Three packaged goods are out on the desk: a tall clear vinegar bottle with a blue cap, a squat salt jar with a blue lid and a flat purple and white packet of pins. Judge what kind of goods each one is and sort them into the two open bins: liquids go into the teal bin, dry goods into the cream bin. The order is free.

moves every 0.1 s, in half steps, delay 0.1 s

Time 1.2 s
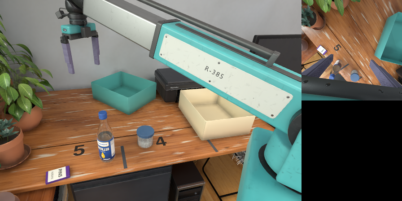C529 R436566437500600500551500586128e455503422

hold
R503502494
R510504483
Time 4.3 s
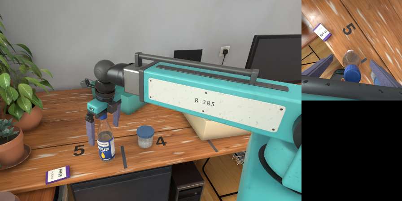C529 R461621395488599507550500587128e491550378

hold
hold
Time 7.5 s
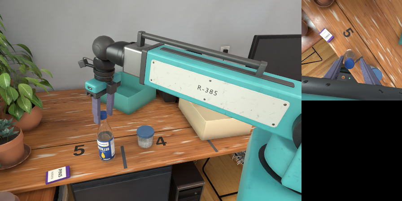C529 R461602397488599507550500587058e491535379

R500500500500500500540
R500500500500500500540
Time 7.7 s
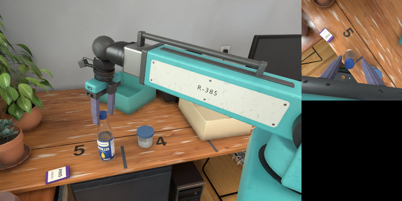C529 R461602397488599507550500587079e491535379

R500500500500500500530
hold
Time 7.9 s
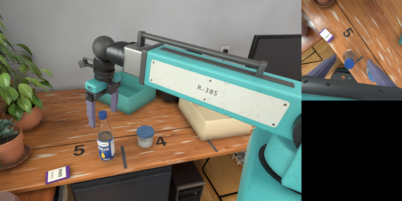C529 R461602397488599507550500587118e491535379

hold
R500502500
R500510498
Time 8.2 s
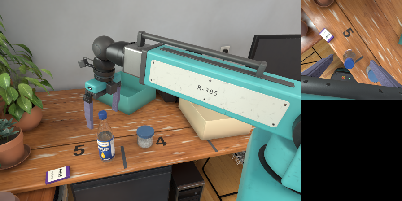C529 R461602397488599507550500587128e491535379

R500522496
R497540492
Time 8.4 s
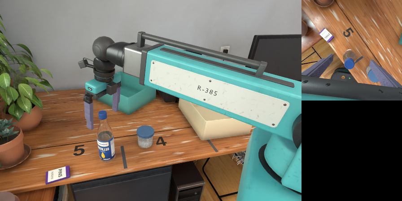C529 R461603397488599507550500587128e491536379

R497556492
R499560494
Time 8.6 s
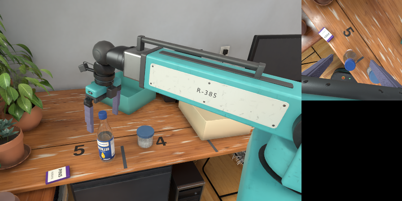C529 R461607396488599507550500587128e491540379

R500554496
R500544498
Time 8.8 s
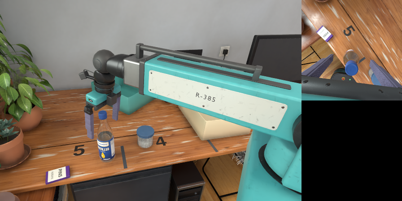C529 R461614395488599507550500587128e491545378

R500536500
R500524502
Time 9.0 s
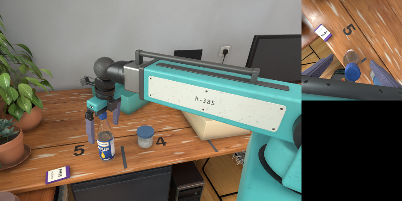C529 R461619395488599507550500587128e491549378

R500514500
hold
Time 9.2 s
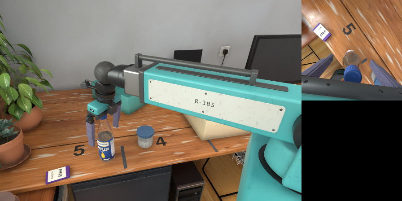C529 R461622395488599507550500587128e491552378

hold
R500500500500500500460
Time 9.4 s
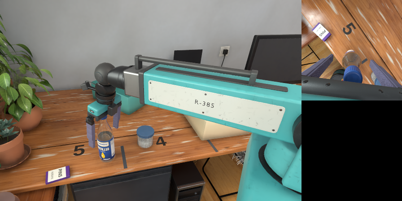C529 R461623395488599507550500587128e491552378

R500500500500500500460
R500500500500500500460
hold
R500500500500500500460
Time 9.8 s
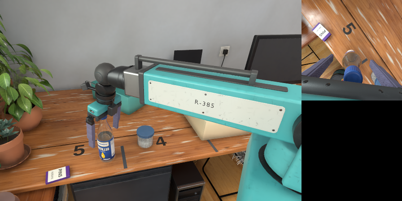C529 R461623395488599507550500587118e491552378

R500500500500500500461
hold
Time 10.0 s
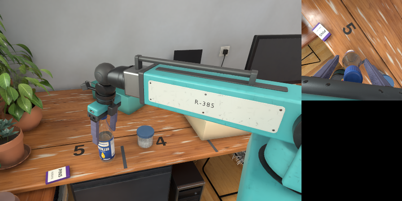C529 R461623395488599507550500587088e491552378

hold
hold
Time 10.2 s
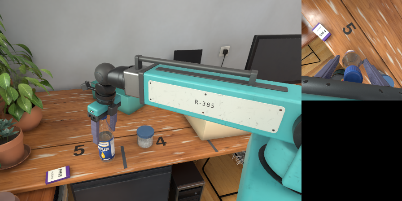C529 R461623395488599507550500587085e491552378

hold
hold
